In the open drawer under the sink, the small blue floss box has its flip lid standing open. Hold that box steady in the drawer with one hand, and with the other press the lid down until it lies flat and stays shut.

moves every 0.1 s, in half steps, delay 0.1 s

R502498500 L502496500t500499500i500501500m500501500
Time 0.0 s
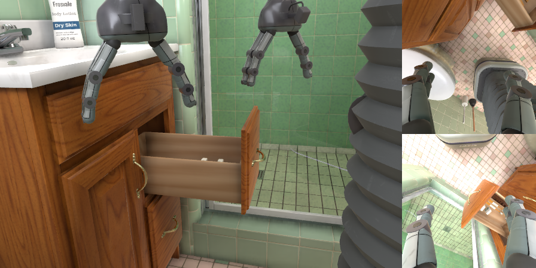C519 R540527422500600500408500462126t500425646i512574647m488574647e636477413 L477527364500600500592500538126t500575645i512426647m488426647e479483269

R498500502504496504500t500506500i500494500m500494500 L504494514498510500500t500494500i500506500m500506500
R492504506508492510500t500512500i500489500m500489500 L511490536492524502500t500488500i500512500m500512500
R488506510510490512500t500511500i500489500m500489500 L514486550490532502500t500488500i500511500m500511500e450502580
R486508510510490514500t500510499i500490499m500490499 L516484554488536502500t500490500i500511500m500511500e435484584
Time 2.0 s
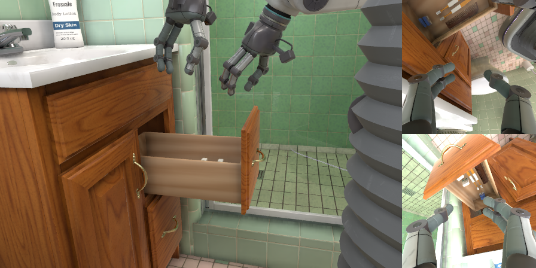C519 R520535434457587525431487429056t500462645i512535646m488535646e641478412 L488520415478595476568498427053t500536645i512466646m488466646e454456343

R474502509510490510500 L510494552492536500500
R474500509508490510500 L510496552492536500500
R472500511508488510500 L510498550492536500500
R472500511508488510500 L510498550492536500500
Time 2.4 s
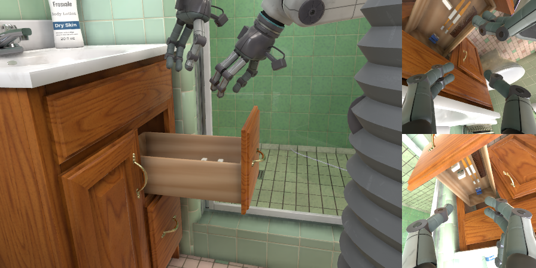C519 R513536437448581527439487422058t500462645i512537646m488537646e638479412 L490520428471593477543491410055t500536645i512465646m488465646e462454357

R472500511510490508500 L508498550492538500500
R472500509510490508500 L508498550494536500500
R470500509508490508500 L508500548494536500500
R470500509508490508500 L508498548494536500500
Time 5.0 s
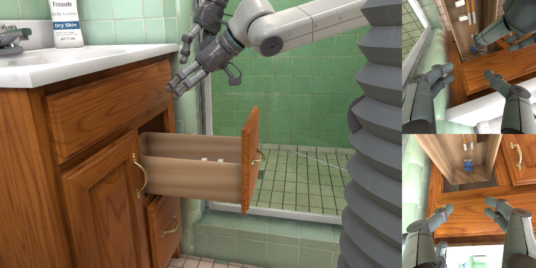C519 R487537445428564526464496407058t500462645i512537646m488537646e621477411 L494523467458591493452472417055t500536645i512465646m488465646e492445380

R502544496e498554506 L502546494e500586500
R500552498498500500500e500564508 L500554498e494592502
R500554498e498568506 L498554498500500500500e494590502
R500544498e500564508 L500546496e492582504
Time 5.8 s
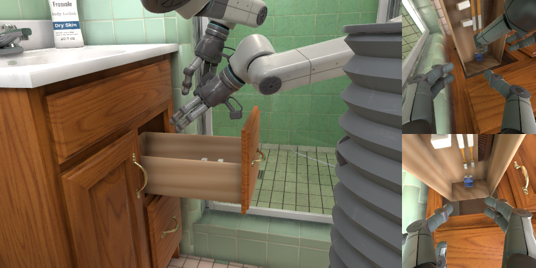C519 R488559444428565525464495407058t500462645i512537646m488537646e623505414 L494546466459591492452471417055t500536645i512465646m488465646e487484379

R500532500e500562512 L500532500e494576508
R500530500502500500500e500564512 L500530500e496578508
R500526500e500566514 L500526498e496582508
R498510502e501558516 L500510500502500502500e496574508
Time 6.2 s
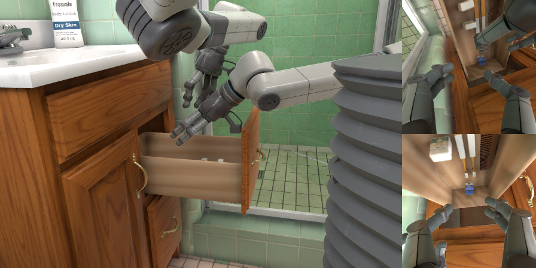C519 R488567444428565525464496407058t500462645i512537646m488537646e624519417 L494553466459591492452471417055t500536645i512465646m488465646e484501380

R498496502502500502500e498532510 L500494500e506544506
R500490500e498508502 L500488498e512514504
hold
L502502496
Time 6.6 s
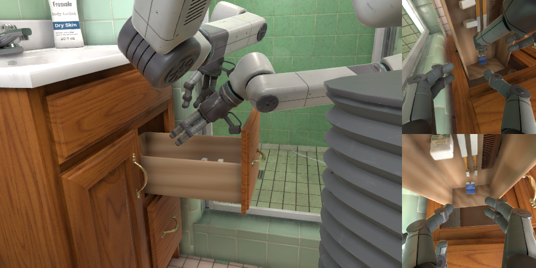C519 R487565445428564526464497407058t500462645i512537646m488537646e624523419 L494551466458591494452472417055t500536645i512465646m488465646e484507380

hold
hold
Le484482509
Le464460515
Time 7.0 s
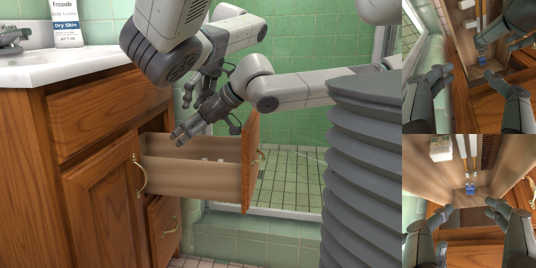C519 R487566445428564526464496407058t500462645i512537646m488537646e624523418 L494552466458591493452471417055t500536645i512465646m488465646e485507380

Le459450517
Le463444519
L502498498e467442521
Le473438521
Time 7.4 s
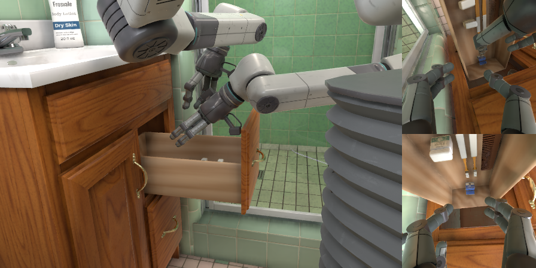C519 R487566445428564526464496407058t500462645i512537646m488537646e624523418 L494552466458590493452471417055t500536645i512465646m488465646e476498383

Le479438521
Le485432522
Le491432522
Le497434522
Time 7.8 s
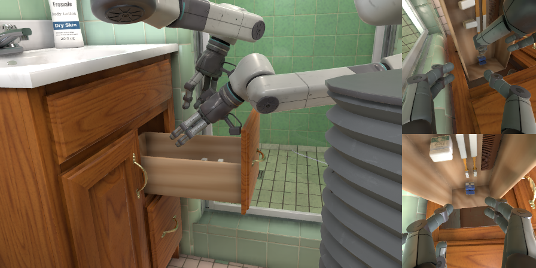C519 R487566445428564526464496407058t500462645i512537646m488537646e624523418 L494552466458590493452471417055t500536645i512465646m488465646e470479389

Le503436522
Le507456516
hold
hold
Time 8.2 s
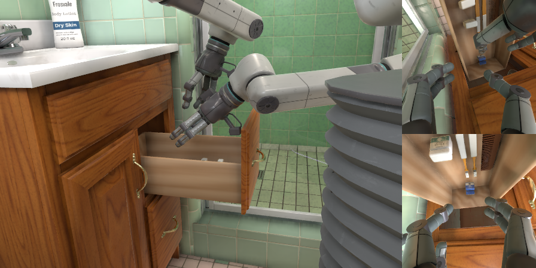C519 R487566445428564526464496407058t500462645i512537646m488537646e624523418 L494552466458590493452472417055t500536645i512465646m488465646e469469392

hold
R500500500500500498500i500501500m500501500 L500500498
R486508504500498496500t500498500i500503500m500503500 L500504500500504502500
R470516509500498492500 L498510504500508502500
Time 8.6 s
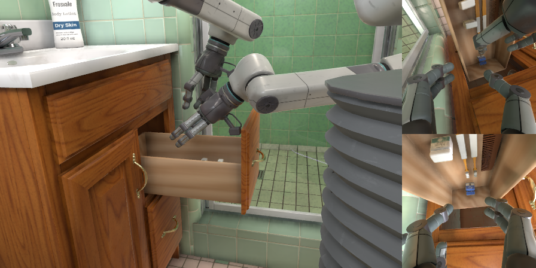C519 R487567445428565526464497407058t500462645i512537646m488537646e624523418 L494553466458590493452471417055t500536645i512465646m488465646e469470392

R458526513498496488500i500502500m500502500 L498516508498512502500
R451534518498496486500 L498518508498514502500
R447538520500498486500 L500520508498514502500
R449540518500498486500 L496518508500514502500
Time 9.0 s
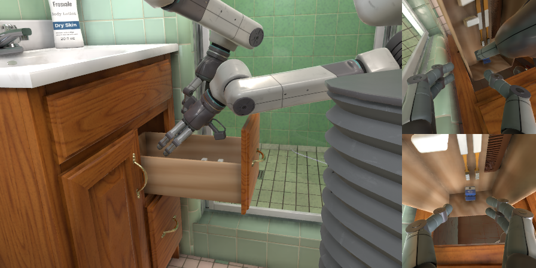C519 R477574449434571523466499406062t500460645i512539646m488539646e612520420 L493557468456590496445470422055t500536645i512465646m488465646e471471392

R452538516500498488500 L498516508500512504500
R458534513502498490500 L498514506498510502500
R468526511502500492500 L500512504498510502500
R480516509502500494500 L500508502500506502500
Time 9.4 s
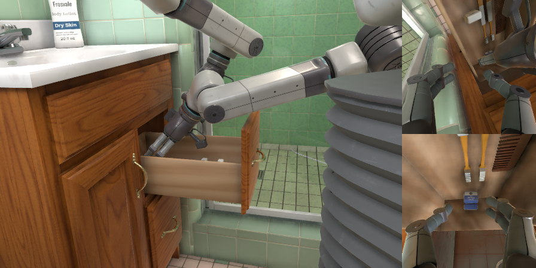C519 R467583452440577522467502406062t500460645i512539646m488539646e594514417 L492561470454589499439468427055t500536645i512465646m488465646e473473393

R490508502
hold
hold
hold
hold
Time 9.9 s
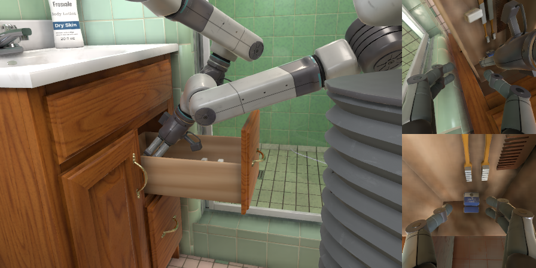C519 R465585453441578523467503406062t500460645i512539646m488539646e588512415 L492562471454589500438468428055t500536645i512465646m488465646e474474393

R504494498 L500496500
hold
R504494498
hold
hold
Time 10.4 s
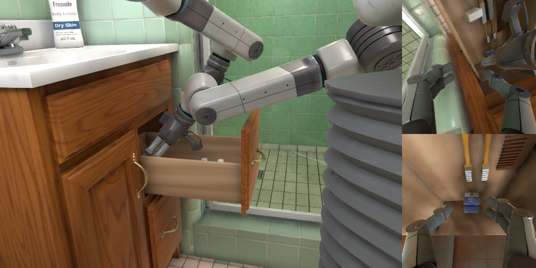C519 R465585453441578523467503406062t500460645i512539646m488539646e589512415 L492562471454589500438468428055t500536645i512465646m488465646e474474393

hold
R496504498500500498500t500505500i500495500m500495500
R492510498
R490512500502502498500t500505500i500495500m500495500
R490514500502502496500t500501500i500499500m500499500
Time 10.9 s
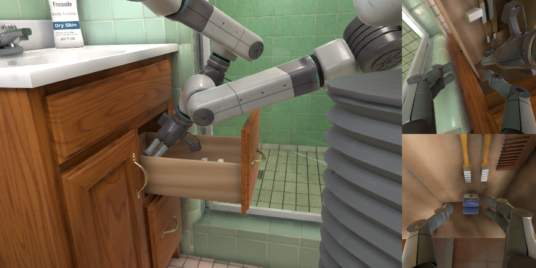C519 R464587453442578523467503406055t500464645i512535646m488535646e585511412 L492562471454589500438468428055t500536645i512465646m488465646e474474393

R490512498502502496500t500507499i500495500m500495500
R494508500t500502500i500498500m500498500
R500504500t500506499i500495500m500495500
R502498498t500499500i500499500m500499500
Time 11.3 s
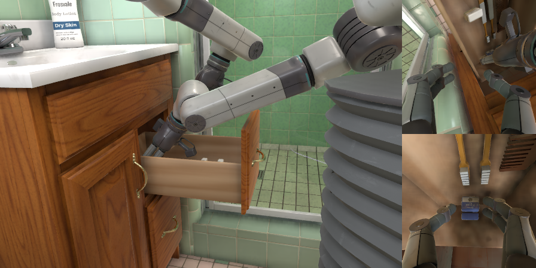C519 R462590453444579524466505406047t500468645i512532646m488532646e579509409 L492562471454589500438468428055t500536645i512465646m488465646e474474393

hold
Ri500501500m500501500
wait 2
R504494498
R506492498
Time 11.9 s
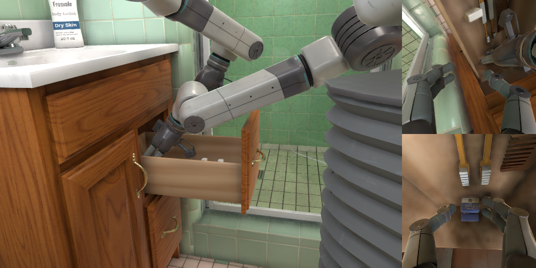C519 R461590453444579524466505406047t500467645i512532646m488532646e579508408 L492562471454589500438468428055t500536645i512465646m488465646e474474393

hold
hold
hold
R502496498502500500500t500505500i500495500m500495500
R502498496t500510500i500489500m500489500
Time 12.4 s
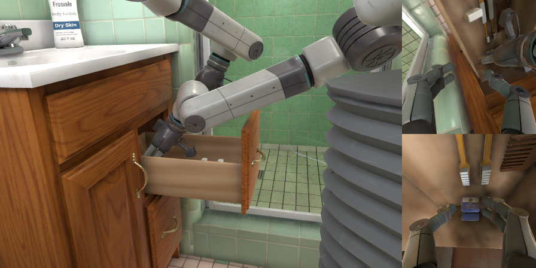C519 R462590453444579525466505406047t500468645i512532646m488532646e579509409 L492562471454589500438468428055t500536645i512465646m488465646e474474393

R504496496502498500500t500505499i500496499m500496499
Rt500500501i500499500m500499500
Rt500503500i500497500m500497500
Rt500506499i500495499m500494499
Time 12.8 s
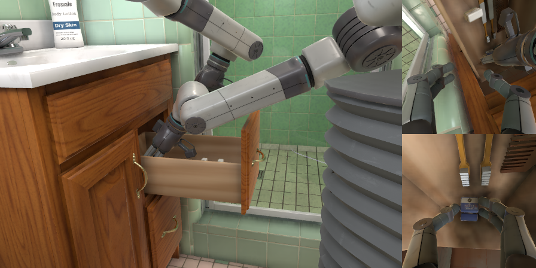C519 R462590453444579525467506406035t500474645i512526646m488526646e579509409 L492562471454589500438468428055t500536645i512465646m488465646e474474393

Rt500516495i500488497m500488497
Rt500499500i500497500m500501500
Rt500506499i500497500m500494499
Rt500514495i500490497m500487496
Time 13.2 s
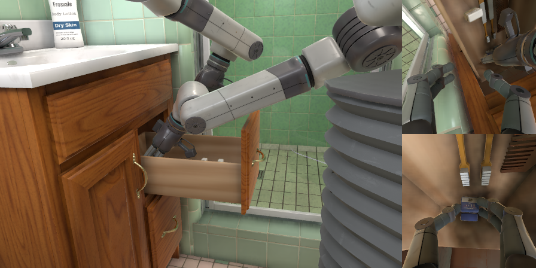C519 R462590453444579525467506406030t500476645i512521646m488525646e579509409 L492562471454589500438468428055t500536645i512465646m488465646e474474393

Rt500523491i500485495m500481494
Rt500521492
R506496498500502500500t500519493 L500496498500502500500
R516492495498510496500t500518493 L500502496500504500500
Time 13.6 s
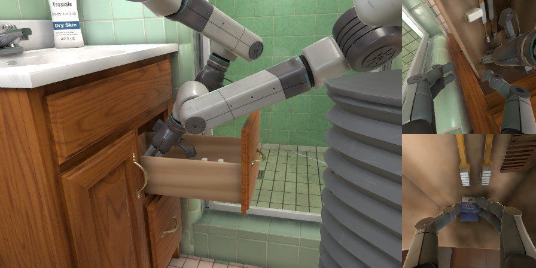C519 R462590453444579525467506406027t500478644i512521646m488524646e579509409 L492562471454589500438468428055t500536645i512465646m488465646e474474393

R526486495496520494500t500517494m500483495 L498510496500506500500
R532484497496530492500t500516494i500486495 L496516494498508498500
R534484499496536490500 L494518494498508498500
R532486505498538492500m500484495 L492522494498510498500e504508500
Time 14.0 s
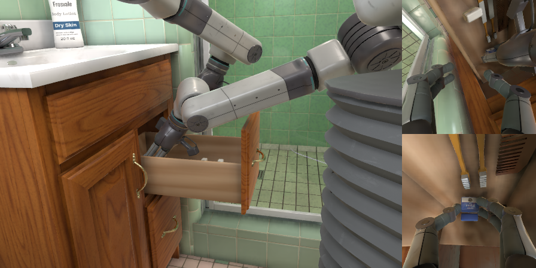C519 R466588453451582530454506411027t500478644i512521646m488524646e583511410 L492564470454589501435467431055t500536645i512465646m488465646e473475392

R528488509500538494500t500515495 L490524496498510498500
R524490511500538494500i500487495 L486524498498510498500
R522494511502538494500 L484528499498512498500
R520500513504538498500 L482532499498512498500
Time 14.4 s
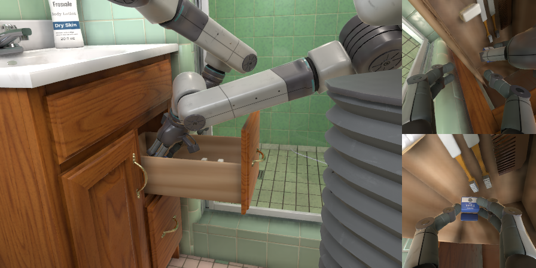C519 R473587456468585542429508430027t500478645i512521646m488524646e580511406 L489571470456590503429467438055t500536645i512465646m488465646e472477391

R518502513506538502500 L478534501498512498500
R516506513508534506500 L474536505498512498500
R514508508508528510500e477488483 L474536507498512496500
R512508504508520510500t500514495m500485496e488492492 L480530507498510496500
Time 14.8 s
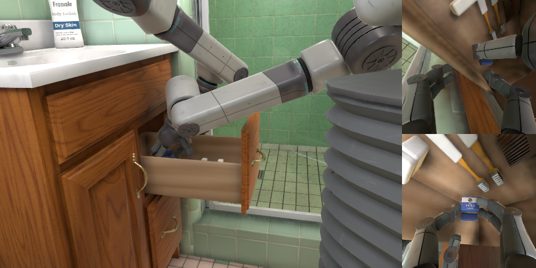C519 R476588459478583552414509449027t500478645i512521646m488524646e576510402 L484578471458590505424467444055t500536645i512465646m488465646e472480390

R506502502506512508500e494496496 L486518502498508498500
R504502498 L494508500
R504498498500500502500i500488496
Rm500486496
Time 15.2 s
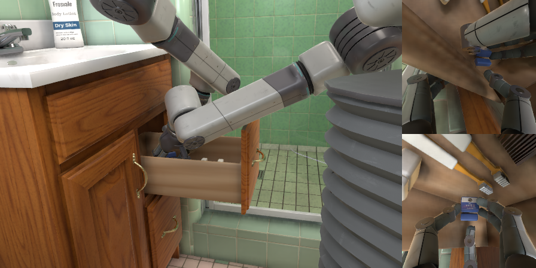C519 R477590459480579557409506459028t500478645i512521646m488524647e576510402 L481584472460591506420468449055t500536645i512465646m488465646e472483389

hold
L500498498
L500504500500500498500
L502512504
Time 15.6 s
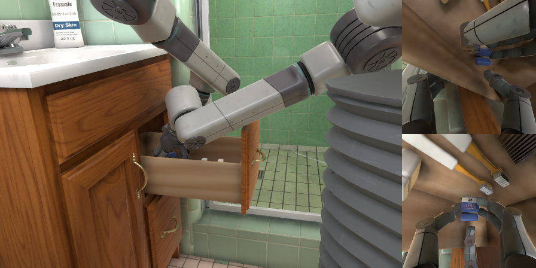C519 R477590459479579557409506459028t500478645i512521646m488524647e576510403 L481584472460591506420468449055t500536645i512465646m488465646e472483389

L504514506500500496500
L506512502500500492500
L506502496502496492500
L506490488504490494500
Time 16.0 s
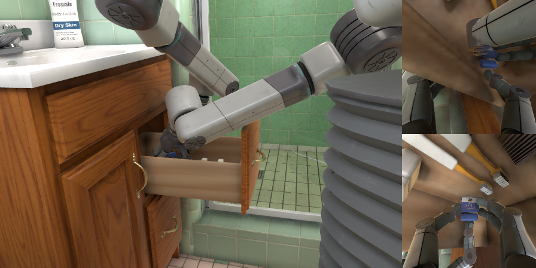C519 R477590459479579557409506459028t500478645i512521646m488524647e576510403 L481587473463593506419471449055t500536645i512465646m488465646e474485390

L507484484504488494500
L509484484502488494500e490492496
L508484486504486492500e490492496
L510486486504484490500t500501500
